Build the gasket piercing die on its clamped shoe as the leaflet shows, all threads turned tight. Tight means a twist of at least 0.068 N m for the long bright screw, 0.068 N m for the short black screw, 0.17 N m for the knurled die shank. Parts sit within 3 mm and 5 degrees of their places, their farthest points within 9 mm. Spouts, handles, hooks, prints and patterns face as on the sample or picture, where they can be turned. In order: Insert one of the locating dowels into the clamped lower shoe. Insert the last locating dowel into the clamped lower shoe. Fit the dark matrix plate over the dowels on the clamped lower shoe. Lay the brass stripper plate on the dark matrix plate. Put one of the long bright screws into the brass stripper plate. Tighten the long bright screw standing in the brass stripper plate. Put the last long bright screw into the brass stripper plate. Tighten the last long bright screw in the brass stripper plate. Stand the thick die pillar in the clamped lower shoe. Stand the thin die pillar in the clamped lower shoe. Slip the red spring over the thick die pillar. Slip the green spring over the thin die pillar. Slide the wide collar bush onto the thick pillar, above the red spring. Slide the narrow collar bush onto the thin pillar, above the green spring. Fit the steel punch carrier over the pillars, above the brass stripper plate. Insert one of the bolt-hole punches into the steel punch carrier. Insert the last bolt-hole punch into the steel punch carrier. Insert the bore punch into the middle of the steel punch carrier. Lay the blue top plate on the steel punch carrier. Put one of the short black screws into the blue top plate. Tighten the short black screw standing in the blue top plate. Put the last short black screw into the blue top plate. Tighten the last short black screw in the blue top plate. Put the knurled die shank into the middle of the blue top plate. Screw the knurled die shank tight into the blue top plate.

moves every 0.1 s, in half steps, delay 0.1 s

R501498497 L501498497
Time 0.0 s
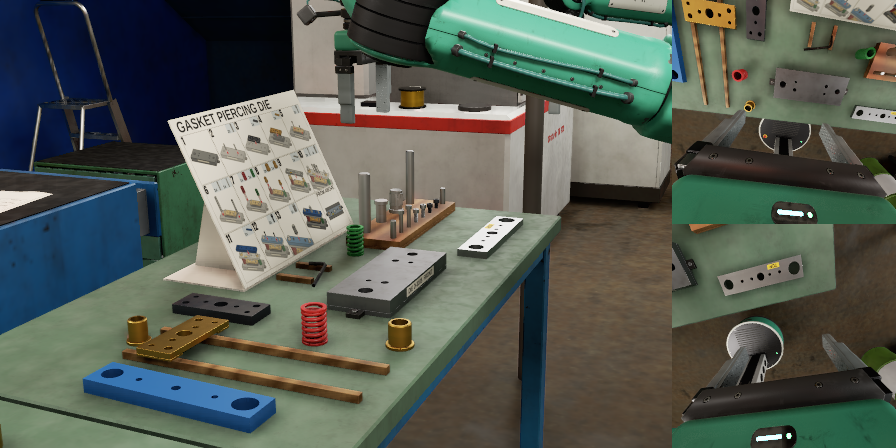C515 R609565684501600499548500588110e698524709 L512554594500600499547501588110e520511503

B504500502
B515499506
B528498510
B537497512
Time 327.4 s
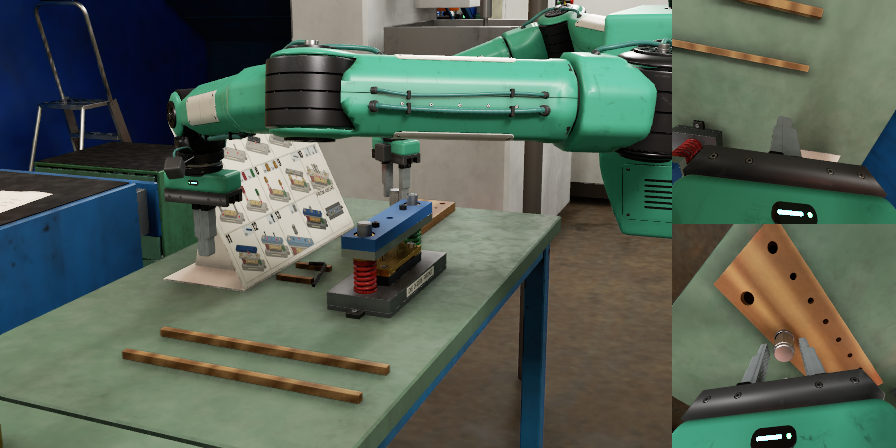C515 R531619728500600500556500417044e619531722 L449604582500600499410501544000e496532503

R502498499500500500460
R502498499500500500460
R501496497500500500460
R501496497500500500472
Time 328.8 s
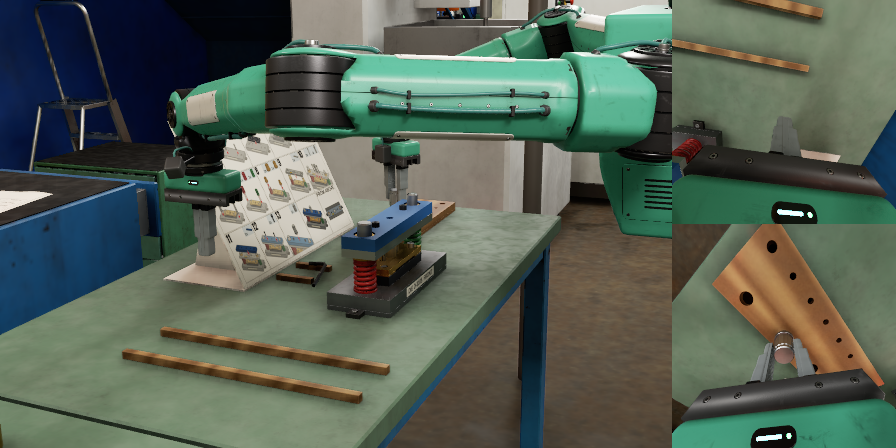C515 R531619728501600500556500417027e619531722 L449604582500600499410501543000e496532503

R502466492500498500500
R500442471500486500500
R497424446500472500500e499464496
R496422416500456500500e493462493
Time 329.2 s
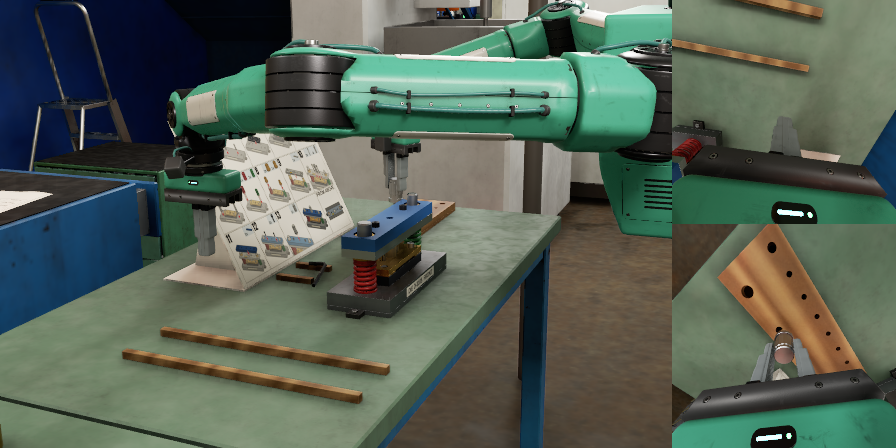C515 R531612725501600500560500420027e620529722 L449604583500600499410501543000e496532503

R493432394500444500500e483468490
R492446385500438500500e475476488
R492452380500436500500e466478485
R493460379500436500500e458478480
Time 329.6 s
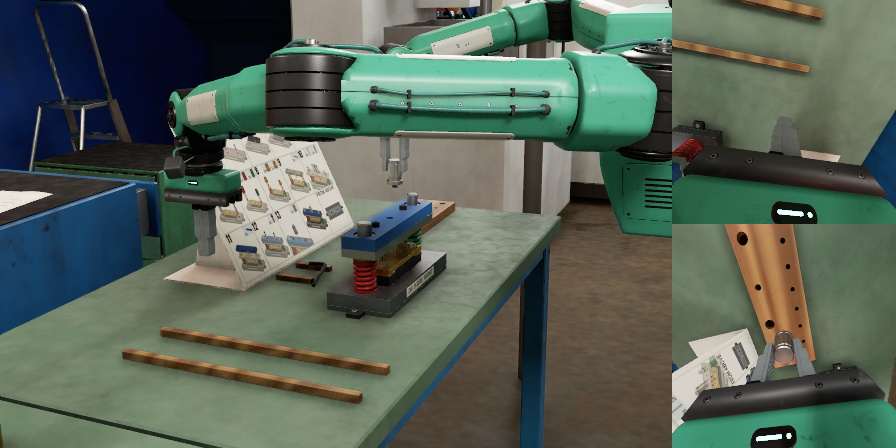C515 R528597700500600500590500456027e619521721 L449604582500600499410501543000e496532503

R493464379499434498500
R493466379499434498500
R492470380498436501500
R492474380498436501500e438486465
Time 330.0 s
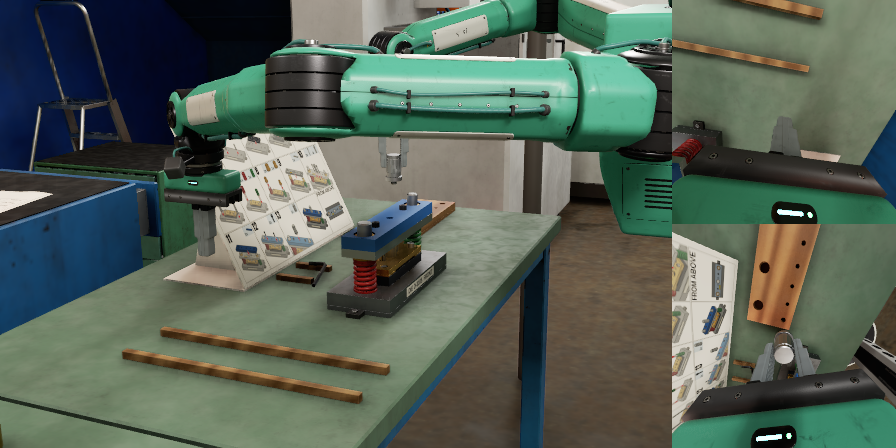C515 R526589674500600500600500505027e610516716 L449604582500600499410501543000e496532503

R493478382500436500500e434484460
R493482379500434500500e431490455
R493486379500436500500e428496450
R493490382500436500500e428498447
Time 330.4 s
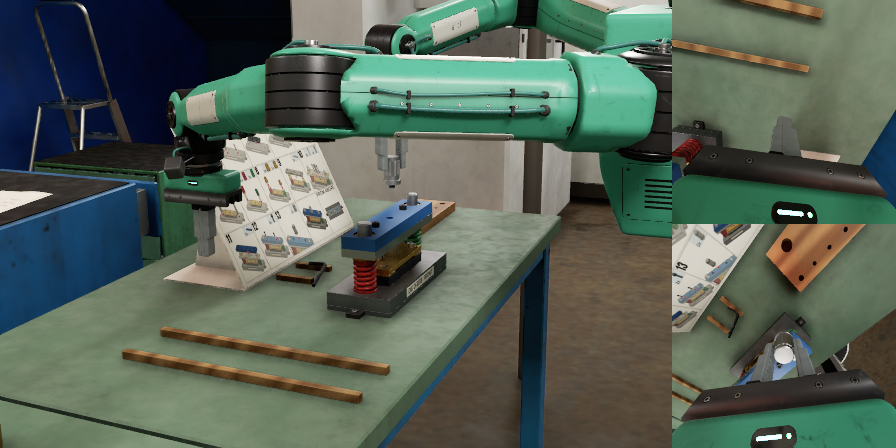C515 R524585647500600500585500553027e596513708 L449604582500600499410501543000e496532503

R493496386498438501500e430502443
R495506400498444501500e436510444
R496512418500454500500e446514452
R497512446500472500500e463514467
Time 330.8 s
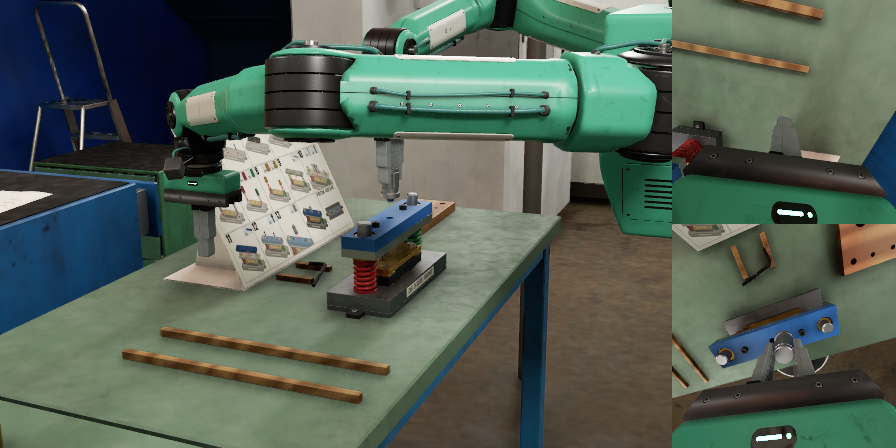C515 R522586623500600500553500585027e581513696 L449604582500600499410501543000e496532503

R501512473498486501500e480512482
R503506491498492501500
hold
R503496501
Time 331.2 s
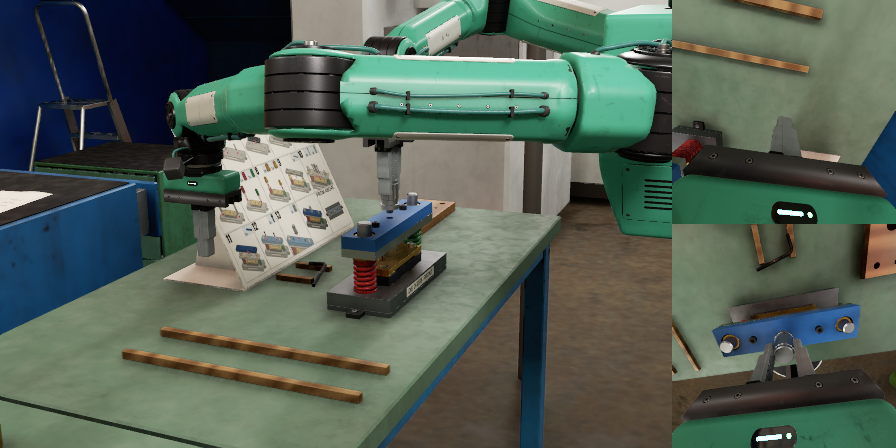C515 R521589617500600499543501590027e576515691 L449604582500600499410501544000e496532503

hold
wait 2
R504498502
hold
hold
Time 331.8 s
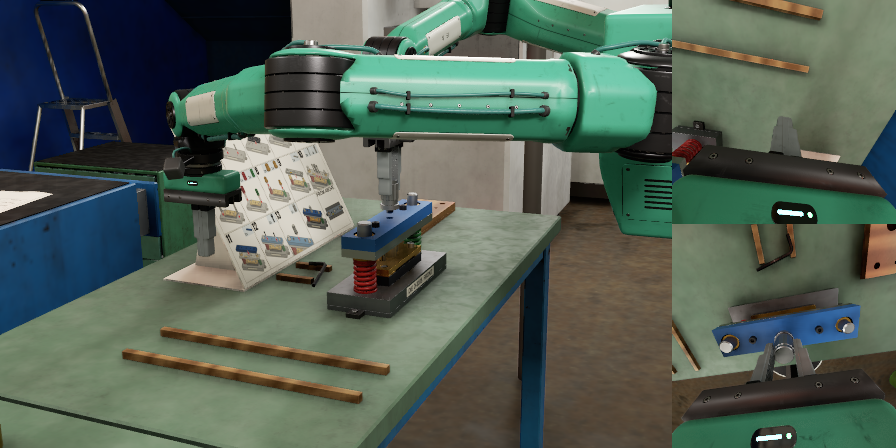C515 R521589617500600499543501590027e576515691 L449604582500600499410501543000e496532503

hold
R502502503
R503508505
R502508503
R503506501
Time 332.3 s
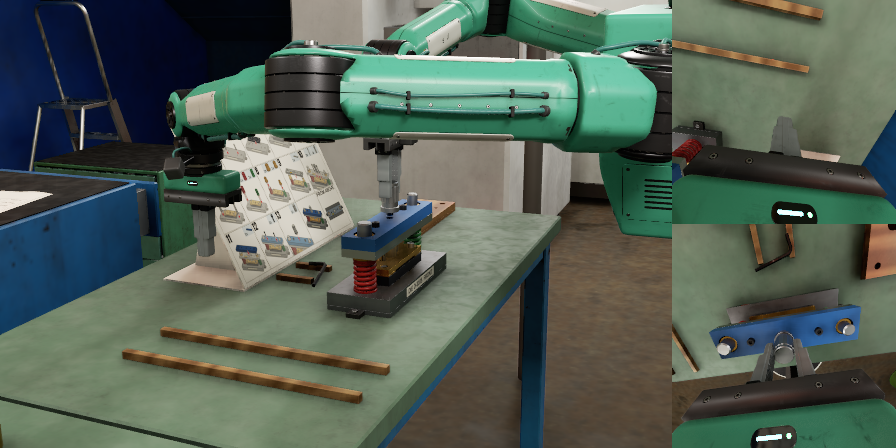C515 R521590618500600499543501590027e576515692 L449604582500600499410501543000e496532503

R504506499
R504504499502508499500
R503502501500550500500
R503502501500594500500e498490494
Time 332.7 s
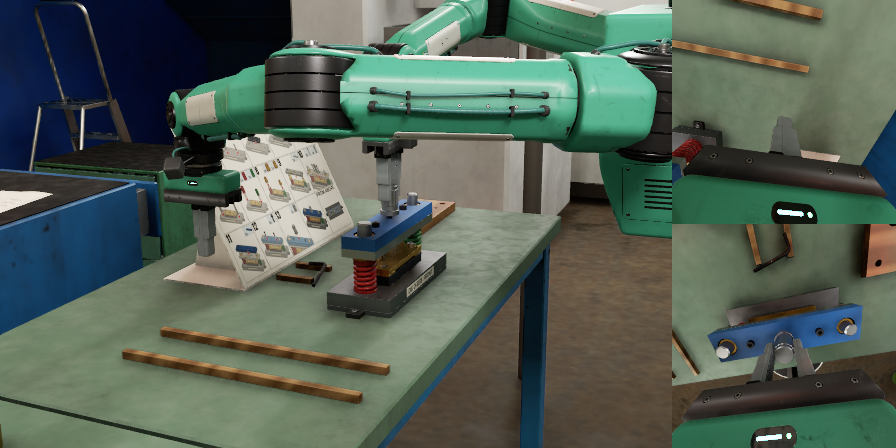C515 R521591618500600500550500587027e576516692 L449604582500600499410501543000e496532503

R503504501500614500500
R503504501500616500500e500482493
R504504499500618500500
R504504499500618500500
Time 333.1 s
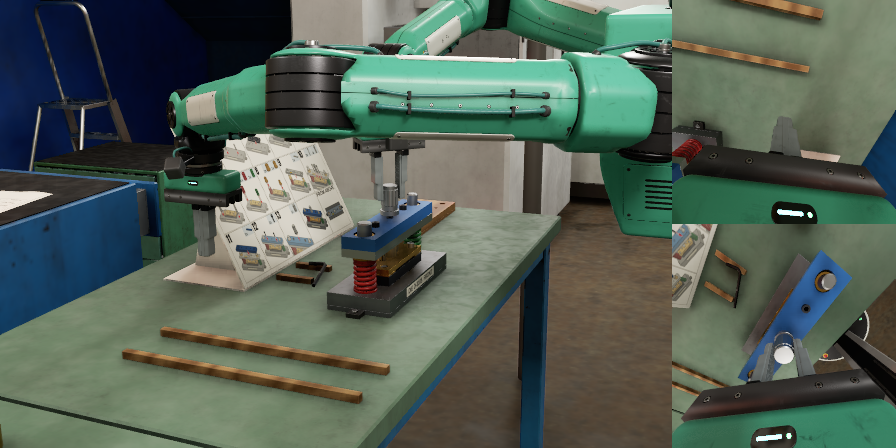C515 R521591618500600500595500531027e576512690 L449604582500600499410501544000e496532503

R503504501498616501500e499484491
R503504501498616501500
R503504501498616501500
R503504501498618501500e498480487
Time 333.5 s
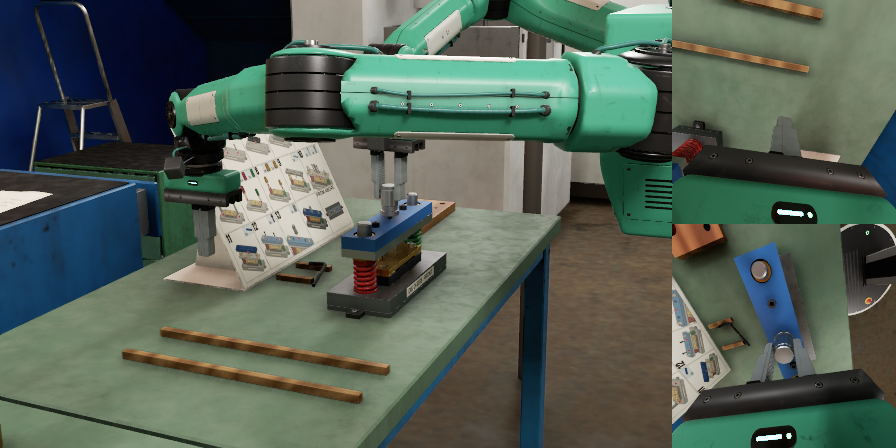C515 R521591618500600500577500436027e576507688 L449604582500600499410501544000e496532503

R503504501498618501500
R503504501498618501500e500472483
R503504501498618501500
R503504501500618500500
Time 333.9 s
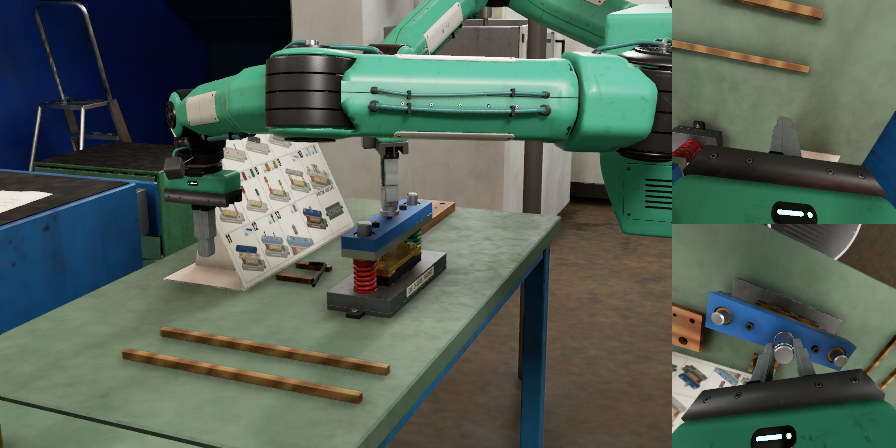C515 R521591618501600500498500400027e576501685 L449604582500600499410501544000e496532503

R503504501500618500500
R503504501501616502500
R504504502500616500500e501468473
R504504502500618500500
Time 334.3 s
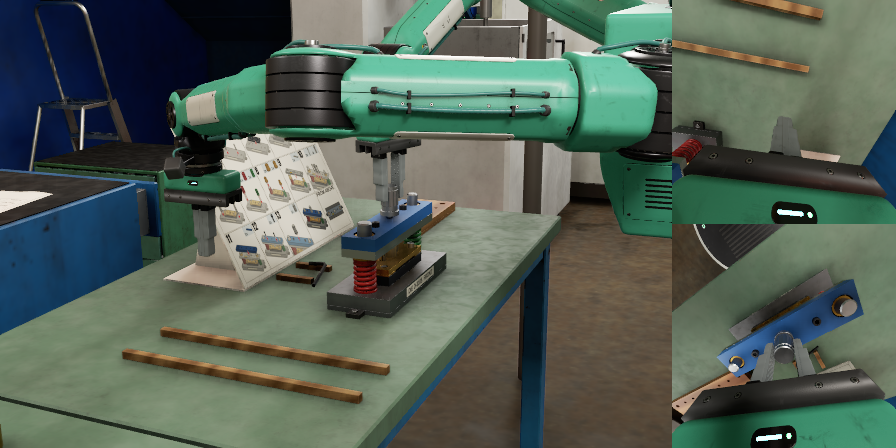C515 R521591618500600499421500439027e577495681 L449604582500600499410501543000e496532503

R504504502500618500500
R504504502500610500500
R504504502500568500500
R504504502500526500500
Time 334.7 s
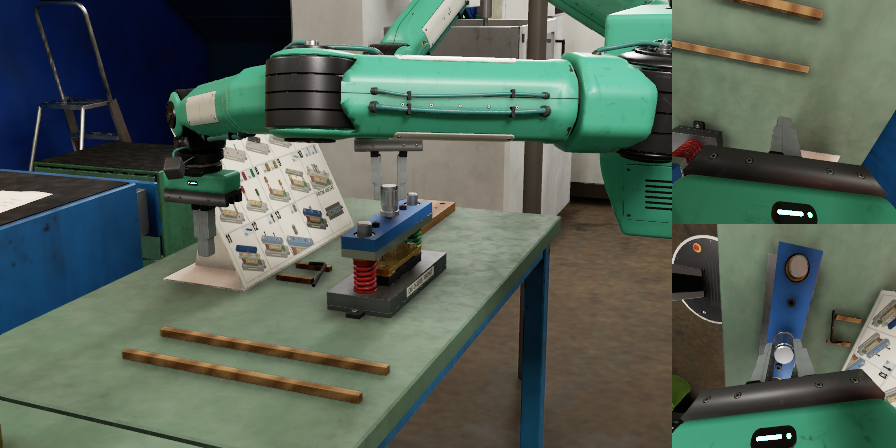C515 R521591618500600499401500516027e578486674 L449604582500600499410501543000e496532503

R504504502500506500500
hold
hold
R503498501
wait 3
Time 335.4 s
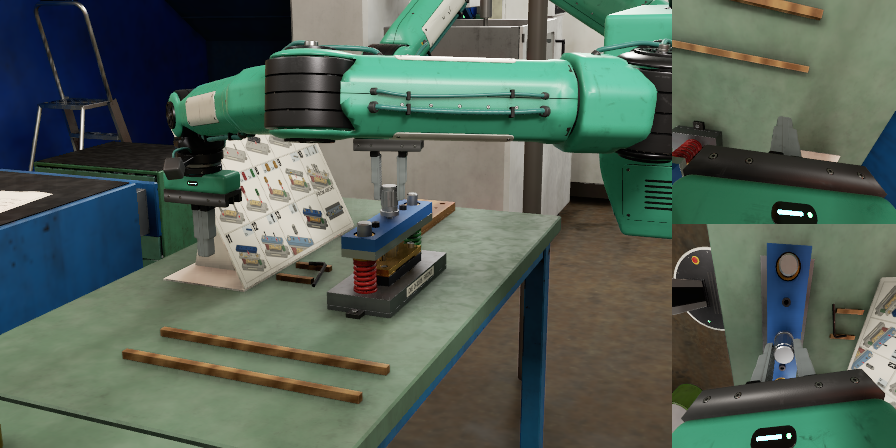C515 R521591618500600499402500521027e578485673 L449604582500600499410501544000e496532503

R503496501
hold
hold
hold
R503498501500500500510
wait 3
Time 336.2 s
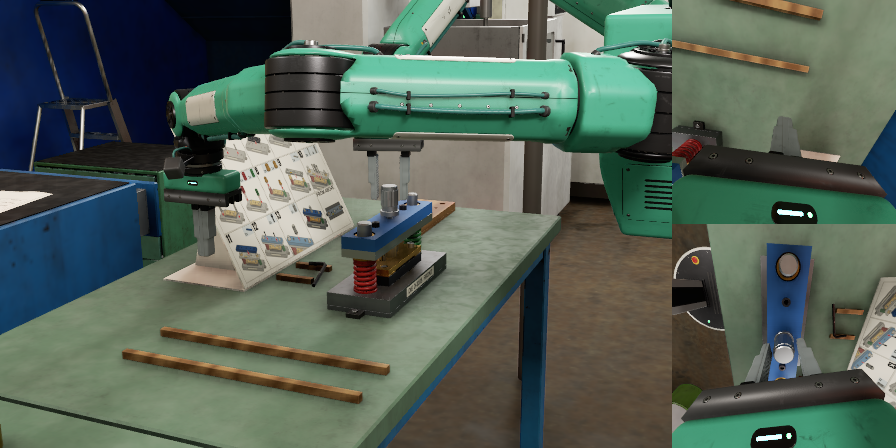C515 R521591618500600499402500521037e578485673 L449604582500600499410501543000e496532503

R503500501500490500500
R504502502500446500500
R504504502500404500500
R504504502500388500500
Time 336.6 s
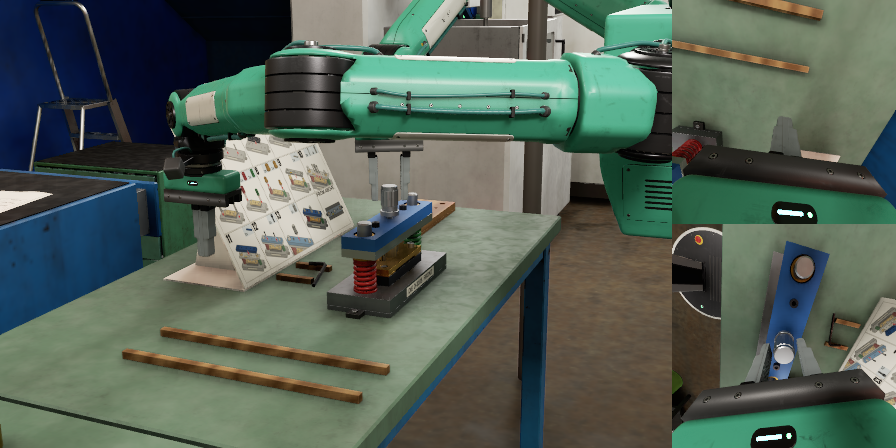C515 R521592618500600499400500493037e578487675 L449604582500600499410501543000e496532503

R504500502500384500500
R504498499500384500500
R503498498500384500500e495534521
R502498499500386500500
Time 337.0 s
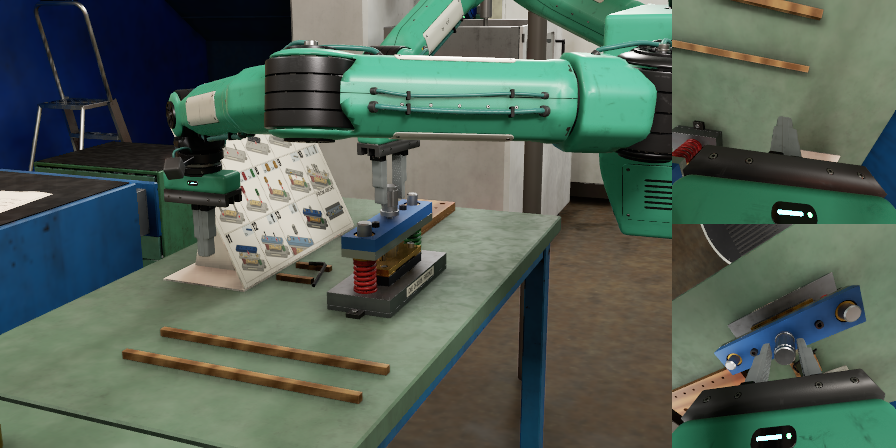C515 R522592618501600500443500418037e577496682 L449604582500600499410501543000e496532503

R501498502500384500500
R501498502498384501500
R503498501498386501500e497528514
R503498501500384500500
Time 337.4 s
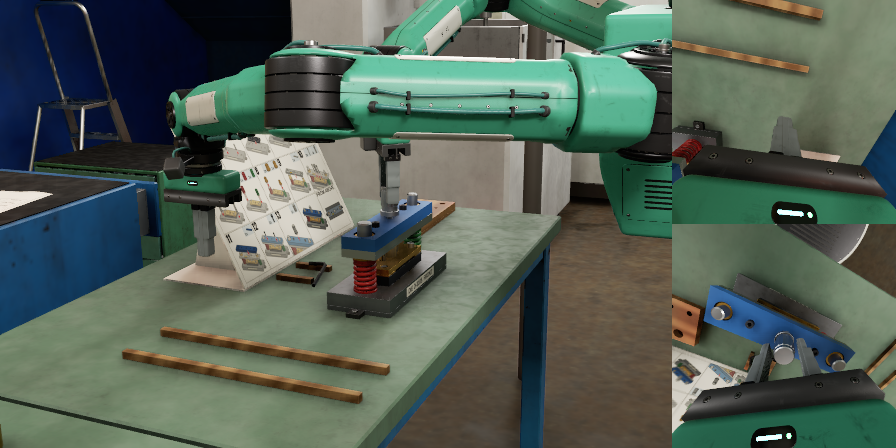C515 R521592618501600500528500404037e576503686 L449604582500600499410501543000e496532503

R503498501500384500500
R503498501500384500500
R503498501500384500500e497522507
R503498501500384500500
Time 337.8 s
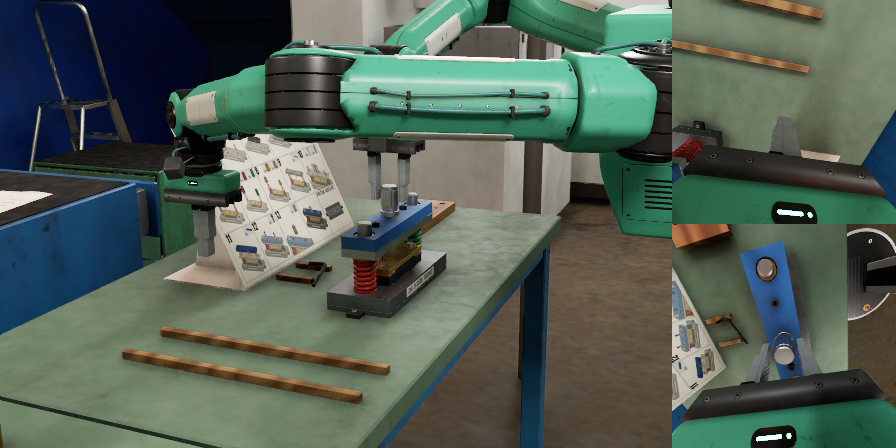C515 R521592618500600500592500462037e576509689 L449604582500600499410501543000e496532503

R503498501500386500500
R503498501502386499500
R502498499500384500500e495520503
R502498499500382500500
